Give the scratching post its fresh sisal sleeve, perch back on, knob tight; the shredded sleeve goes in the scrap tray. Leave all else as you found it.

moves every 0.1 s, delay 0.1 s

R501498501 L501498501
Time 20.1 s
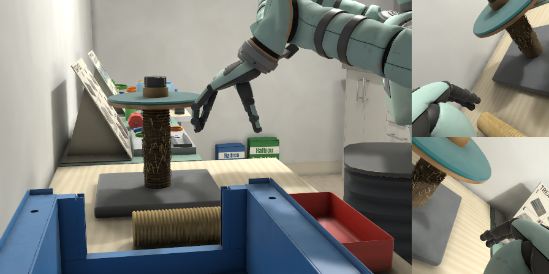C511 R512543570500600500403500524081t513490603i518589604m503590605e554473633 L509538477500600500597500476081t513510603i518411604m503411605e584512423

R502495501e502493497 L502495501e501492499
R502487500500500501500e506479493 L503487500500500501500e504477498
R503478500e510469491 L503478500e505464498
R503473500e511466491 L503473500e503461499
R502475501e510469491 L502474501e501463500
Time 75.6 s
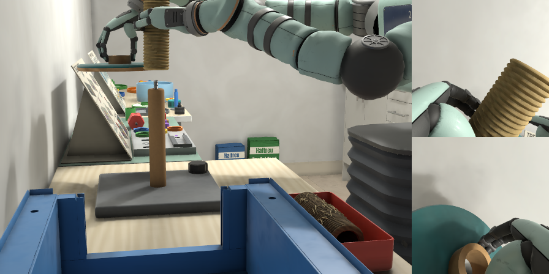C511 R449513578500600500401500484046t514509605i517567605m504568605e533488621 L475495534470519594595504529046t513491605i517433605m503432605e562511452

L499514498
L498517498
L499518499501500500500
L501519499t502474495i500515498
Rt501533492 L502522500
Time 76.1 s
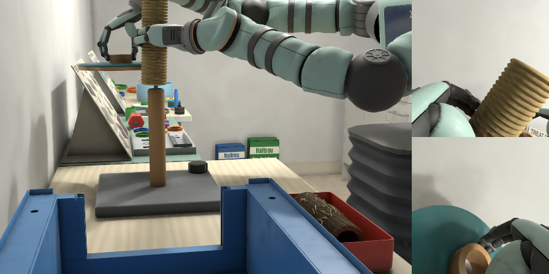C511 R449513578500600500401500484046t513509605i517567605m504568605e533488621 L474504533471517594596503529046t513491605i518432605m504432605e563516453

L502531500
L502545500t498472494i499517497m500511497
L501551500t498470493i498518496
L500551500m500512497
L501552499t500470494
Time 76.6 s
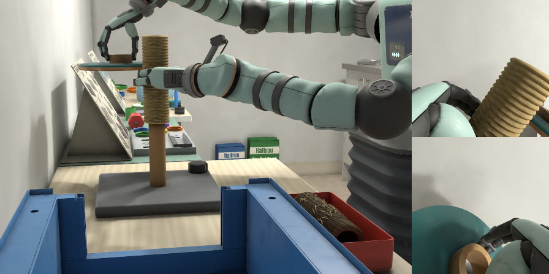C511 R449513578500600500401500484046t512509605i517567605m504568605e533488621 L474523533471516594596503529047t514491605i518432606m504432605e568528455

R505497496 L502551499t500470494i500517497
R511497483500498500500 L502549499
R518498470500496500500t502532492i499480496m500488497 L502545499t500471494i500516497m500510497
R523498461501495500500 L502534499
R526498456501495500500 L502521499t500472495m500510498
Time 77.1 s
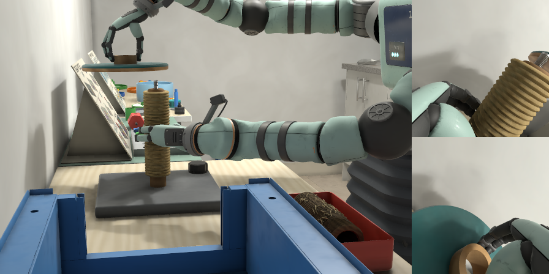C511 R454513569500600500402500480046t512509605i517567605m503568605e533489621 L474553533471516594596503529047t514492605i517432605m503432605e572537461

R527497454500495500500 L502509499
R526498454500495500500
R526498454500495500500
R525498457500495500500
R522498463500495500500
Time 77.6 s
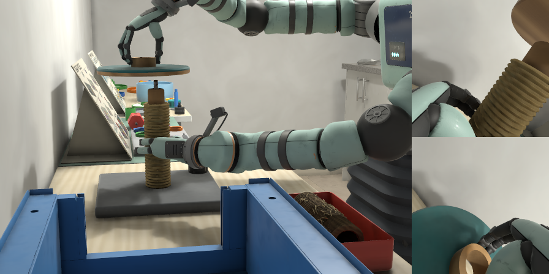C511 R468513544499600501404500471046t512509605i517567605m503568605e531489612 L474558533471517594596503529047t513492605i517432605m503432605e572538463

R517498473500496500500 Lt500471494
R509497487
R504497497
R502498500 Lt500470494i500517497m501511497
hold
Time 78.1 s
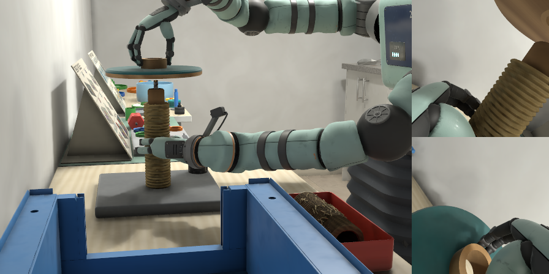C511 R473513535499600501406500467046t512509605i517567605m503568605e531489605 L474558533471517594596503529047t513492605i517432605m503432605e572538463

hold
hold
R501498501
hold
hold
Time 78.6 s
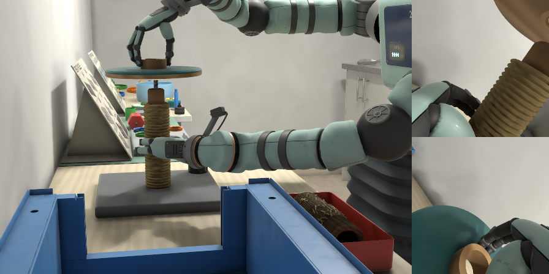C511 R473513535499600501406500467046t512509605i517567605m503568605e531489605 L474558533471517594596503529047t513492605i517432605m503432605e572538463

R503506500
R505514500
R504514500
R502511500
R502511500
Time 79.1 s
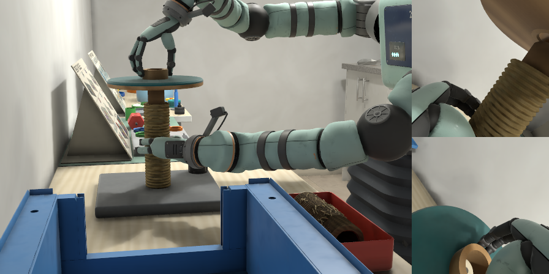C511 R474519535499600501406500467046t512509605i517567605m503568605e531492606 L474558533471517594596503529047t513492605i517432605m503432605e572538463

R502512500 Lt499470494
R502514500
R501514500
R502508500
R502501500
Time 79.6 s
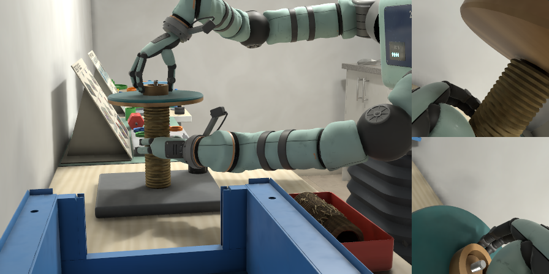C511 R474527535499600501406500467046t512509605i517567605m503568605e531497607 L474558533471517594596503529047t513492605i517432605m503432605e572538463

hold
hold
Rt501517498i500490499m501494499
Rt500499500i500499500m500499500
Ri500501500m500501500
Rt500499500i500502500m500502500
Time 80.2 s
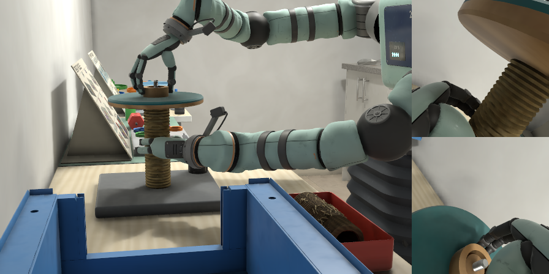C511 R474528535499600501406500467047t512508605i518568605m503568605e531497607 L474558533471517594596503529047t513492605i517432605m503432605e572538463

Rt500499500i500502500m500503500
Rt500498500i500503500m500503500
Rt500493500i500508500m500508500
R501499500t500495500i500507500m500506500
Rt500497500i500504500
Rt501500500
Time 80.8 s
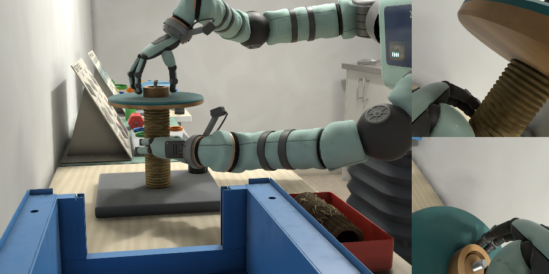C511 R474528535499600501406500467062t512501605i518576606m503576606e531497607 L474558533471517594596503529047t513492605i517432605m503432605e572538463

R502490500t501501500
R502474500
R508469508500499501500t500501500
R519475523500497500500
R527485536500495500500
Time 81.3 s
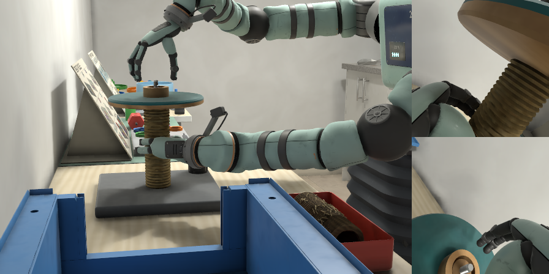C511 R474521535499600501406499467063t513501605i518576606m503577605e531493609 L474558533471517594596503529047t513492605i517432605m503432605e572538463

R531493542500494500500
R532498544500493499500
R533500543500493498500
R531508540500494498500
R527521536500494499500
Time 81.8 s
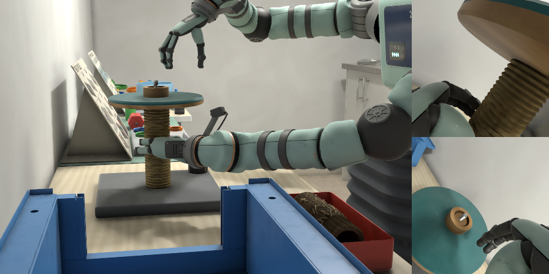C511 R490516558499600500410499456062t513502605i518576606m503577605e538494635 L474558533471517594596503529047t513492605i517432605m503432605e572538463

R520534526500495499500
R511545513
R504551502
R500552496
R497551493 Lt498470494i501517497
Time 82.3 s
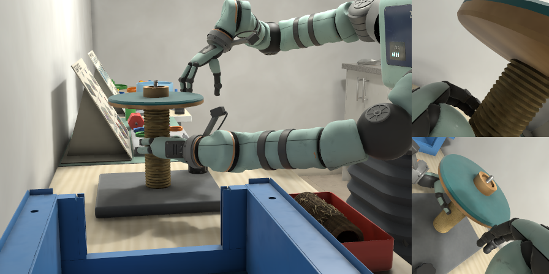C511 R498537570500600500413499450062t513502605i518576606m503577605e548505649 L474558533471517594596503529047t513492605i517432605m503432605e572538463

R496550492
R495545491
R495537490
R497525492
R499510496
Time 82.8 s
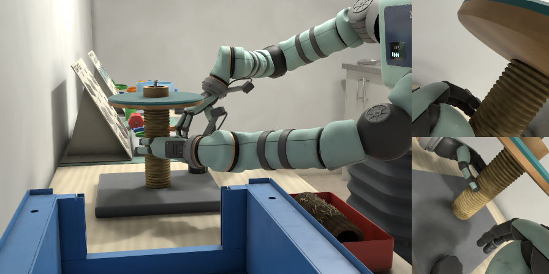C511 R495563565500600500413500450062t513502605i518576606m503577605e550521643 L474558533471517594596503529047t513492605i518432605m503432605e572538463

hold
hold
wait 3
R501497499
hold
hold
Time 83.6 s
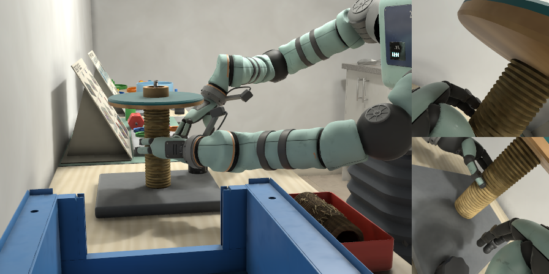C511 R495566564500600500413500450062t513502605i518576606m503577605e550523642 L474558533471517594596502529047t513492605i518432605m503432605e572538463

hold
R502509499t500502500i500499500m500499500
R503520499t500511500i500494500m500496499
R503523500t500502500i500500499m501500500
R503521500t500514500i500491500m500494500
R503511499t500497500i500501500m500499500
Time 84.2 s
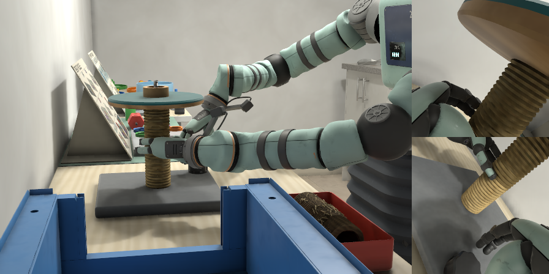C511 R495573564500600500413500450053t513508605i518573605m503574605e552526641 L474558533471517594596502529047t513492605i518432605m503432605e572538463

hold
hold
Rt500501500i500497500m500497500
Rt500509500i500490500m500491500
Rt500510500i500488500m500488500
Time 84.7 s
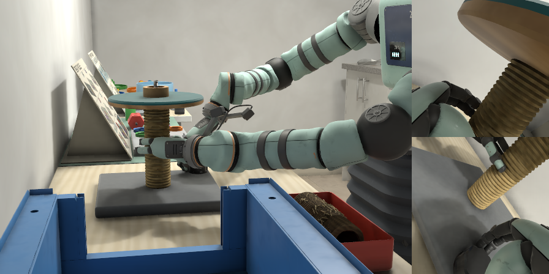C511 R496576564500600500413500450055t513506605i518573605m503573605e553528641 L474558533471517594596502529047t513492605i518432605m503432605e572538463

Rt500510500i500490500m500490500
Rt500499500i500499500m501500500
Rt501517497i500491498m500497499 Lt499471494i499517497
Rt503534490i499480494m500491497
Rt504544481i499472490m500485495
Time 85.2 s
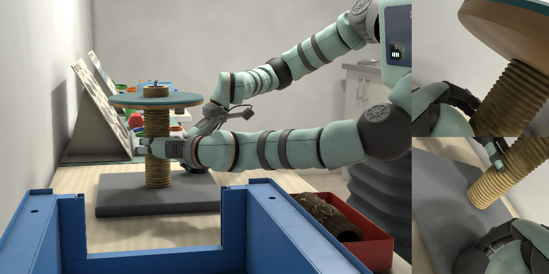C511 R496576564500600500413500450041t513511605i518564606m504565606e553528641 L474558533471517594596502529047t513492605i518432605m503432605e572538463

Rt504542482i499472490
Rt504543481i499469489m501482495
Rm501482494
Rt504539484i498472490m501483495
Rt503535488i499476493m501485496
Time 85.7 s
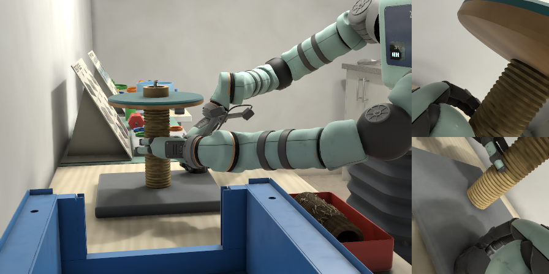C511 R496576564500600500413500450037t513515605i518563605m503565605e553528641 L474558533471517594596503529047t513492605i517432605m503432605e572538463

R501496500t502529491i500480495m501488497
R502482500t501521495i501485497m501491498
R503465502500499500500t500517496i499488497m501492498
R506454506t500516497i499489498m500493498
R508447508500498500500t501521495i499486497m500491498
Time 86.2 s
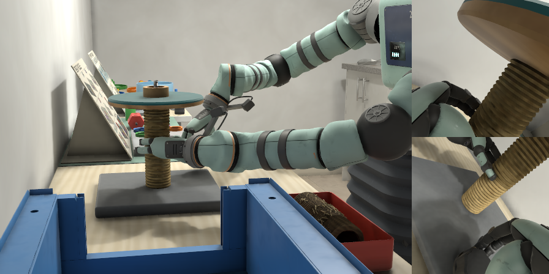C511 R496569565500600500413500450038t513513605i518563605m503564605e552525642 L474558533471517594596503529047t513492605i517432605m503432605e572538463

R508444508500493500500t502530491i499481495m500489497
R507444507501489499500t503539486i499475492m501486496
R505444505500485499500t504542483i499472491m501484495
R504443503500483500500i498472490
R502444499500482500500t504541484i497474491
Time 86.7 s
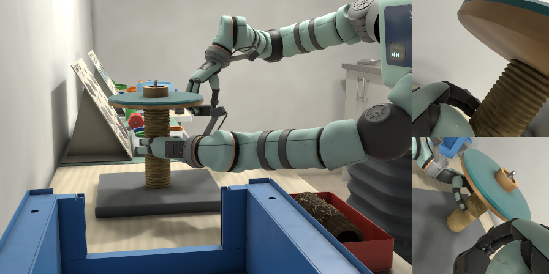C511 R499540569500600500422500437037t513514604i520562605m504564605e549507650 L474558533471517594596503529047t513492605i517432605m503432605e572538463

R497448494500481500500t504537486i497477492m500485495
R489458483500481500500t504533489i500479494m501488496
R481469472500481499500t503529492i499482495m501489497
R474483462500484500500t502526493i499484496m501490497
R470494457500487501500t502524494i499485496m500491497
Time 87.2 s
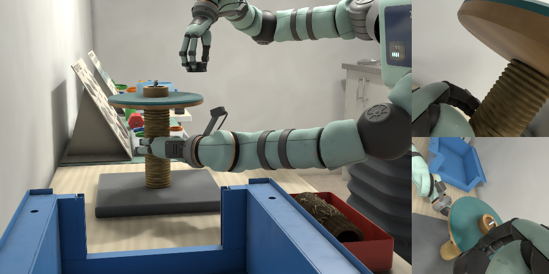C511 R496517564500600500446500416037t513513604i518562605m503564605e542495642 L474558534471517594596503529047t513492605i517432605m503432605e572538463

R468500455500488501500t502523495i499486497m500492498
R469502456500489501500
R474503462500491501500t502527493i499484496m501490497
R481502470500494501500t502530492i499482495
R490501483500497501500t502534490i499479494m501488497
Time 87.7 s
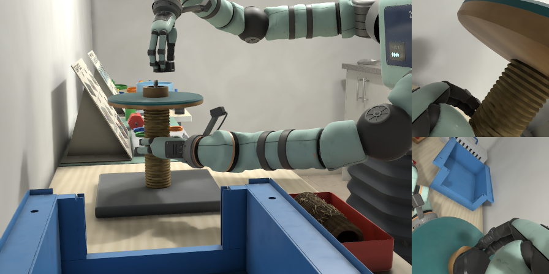C511 R477516540501600500470500404038t513513604i518562605m503564605e531494611 L474558533471517594596503529047t513492605i517432605m503432605e572538463

Rt503536488i499478493m501487496
Ri499477493
Ri499478493
Rt502534489
Rt502533490i499479494m501488496
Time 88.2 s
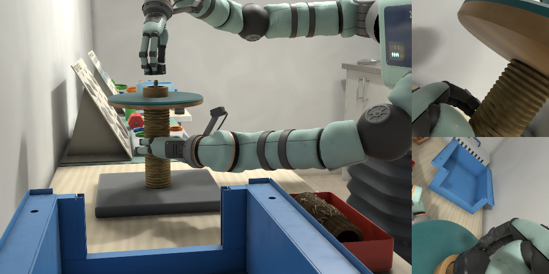C511 R474516535500600500473500404037t513513604i518562605m503564605e531493605 L474558533471517594596503529047t513492605i517432605m503432605e572538463

R502499500t502532490i499480494
Rt502530491i499481495m501489497
Rt502529492i499482495
hold
Rt501528493i499483496
Rm501490497
R502501500
R503505499
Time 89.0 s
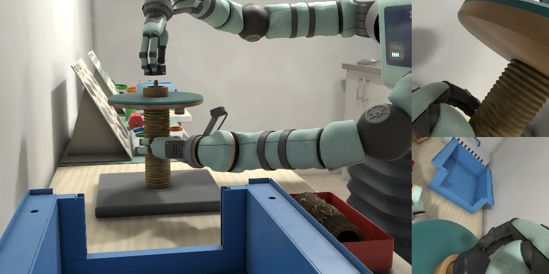C511 R474517535500600500473500404038t513513605i518562605m504564605e531493605 L474558533471517594596503529047t513492605i517432605m503432605e572538463

R503507498
R502506499t503529492i499482495m500489497
R502505500t503530492
R502504500
R502503500t503532490i499480494m501488496
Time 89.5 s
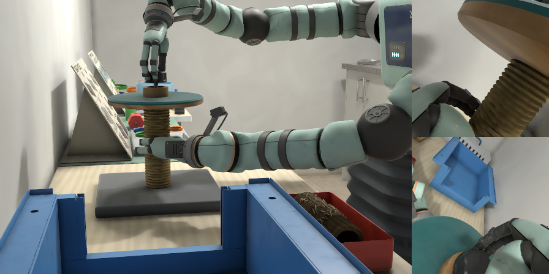C511 R475521535500600500473500404037t513513605i518562605m503564605e531495605 L474558533471517594596503529047t513492605i517432605m503432605e572538463

hold
hold
R501499500500523500500t502532490
R501499500501545500500
R501499500500552500500t502532491
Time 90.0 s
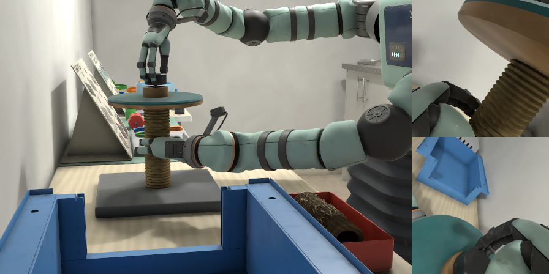C511 R474522535501600500451501413037t513513604i519562605m504564605e531496608 L474558533471517594596503529047t513492605i517432605m503432605e572538463

R501499500500553500500t503531491
R501499500500554500500
R501499500500550501500t502523495i498485497m500491498
R502499500500531501500t501508499i499495499m500497499
R502499500t500499500i500501500m500501500
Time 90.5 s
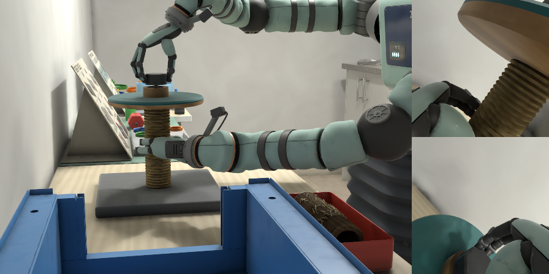C511 R474522535500600500401500488038t513513605i518563605m503564605e531488606 L474558533471517594596503529047t513492605i517432605m503432605e572538463

Rt500499500i501501500m500501500
R502499501501500500500t500498500i500501500m500501500
Rt500498500i500502500m500502500
Rt500494500i500505500m500505500
Rt500496500i499506500m500507500
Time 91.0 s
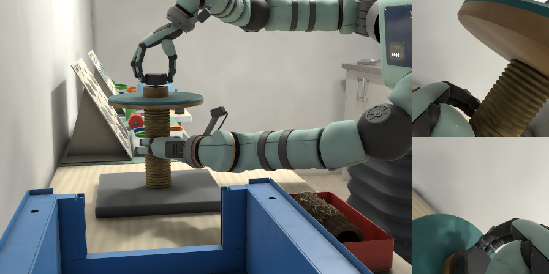C511 R474522535500600500400500492044t512510605i519566605m503567605e531487604 L474558533471517594596503529047t513492605i517432605m503432605e572538463

Rt500498500i499504500m500504500
Ri499501500m500499500
R500498499i500501500m500499500
R493498494i500501500
R485497490m500501500
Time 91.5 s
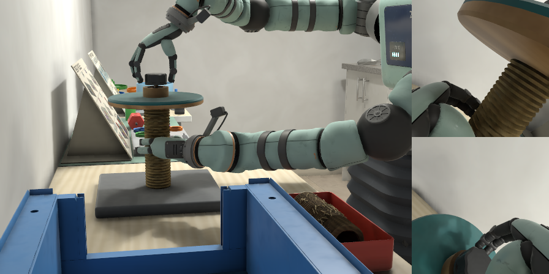C511 R473522534500600500400500492051t512507605i518571605m503571605e531487604 L474558533471517594596503529047t512492605i517432605m503432605e572538463

R483497489
R484498491
R484498498t498510500 Lt499470494
R484498506t496512500
R487498513t494511500
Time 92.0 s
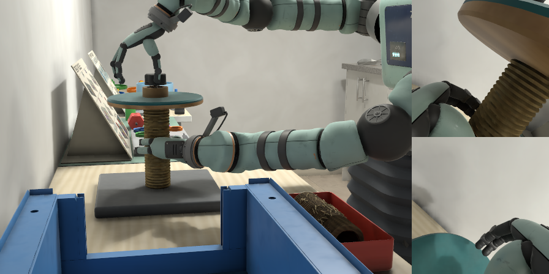C511 R464522529500600500400500492056t519502604i518571605m503572605e531487593 L474558533471516594596503529047t512492605i517432605m503432605e572538463

R491499519t491509500
R498499522t488504500
R507500521t488498500
R513500516t490492500
R517500510t495488500
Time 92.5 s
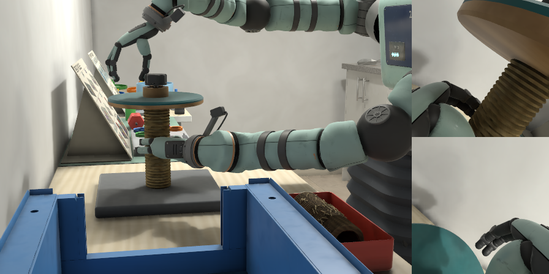C511 R462522538500600500400500493040t510519604i518571605m503572605e531487598 L474558533471517594596503529047t512492605i517432605m503432605e572538463

R519499501t499487500
R518499495t502488500
R515499489t505490500
R510498485t508493500
R504498483t510496501
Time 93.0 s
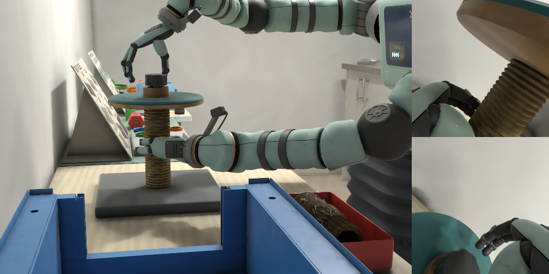C511 R470522537499600500400499492056t504503603i518571605m503572605e531488604 L474557533471517594596503529047t512492605i517432605m503432605e572538463

R498499483t511501501 Lt500469493i501518497
R492498486t510505501
R487498490t507509501
R484499498t502510500
R484499505t499511500
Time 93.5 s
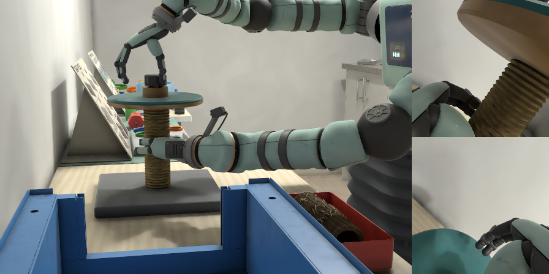C511 R466522529500600500400500492060t519499604i518571605m503572605e531487595 L474558533471517594596502529047t513491605i518432605m503432605e572538463

R487498512t496511500
R491498518t494509500
R498499522t490505500
R505499522t487499500
R512500518t486492501 Lt500470494
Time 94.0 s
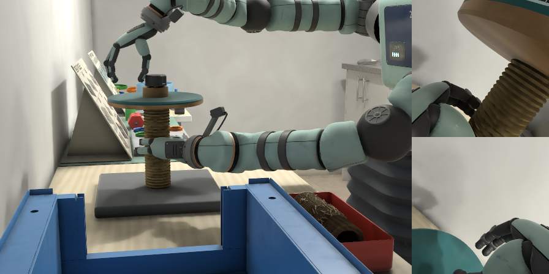C511 R461522536500600500400500493039t521520603i518571605m503572605e531487595 L474558533471516594596502529047t513492605i518432605m503432605e572538463

R518500511t489486501
R520500502t494484501
R518499494t498485500 Lt500471494i499517497m500511498
R514499488t502488500
R510499486t505492500
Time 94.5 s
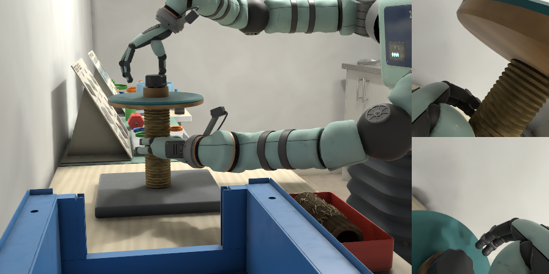C511 R468522539500600500400500492051t504508604i518571605m503572605e531489605 L474558533471517594596503529047t513492605i518432605m503432605e572538463

R506498490t508496501
R503498496t509500501
Rt509503501
Rt507506501
Rt506507501
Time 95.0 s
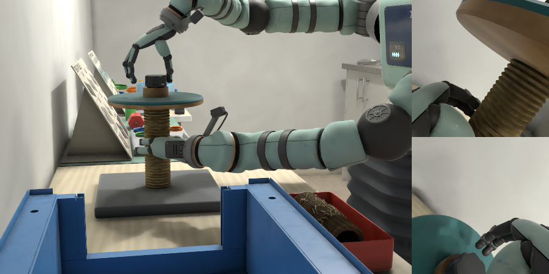C511 R471522535500600500400500492060t511499604i518571605m503572605e531489602 L474557533471517594596503529047t513492605i517432605m503432605e572538463

Rt505508500 Lt500472495
Rt504509500
Rt503510500
Rt502511500
R500498500t502512500
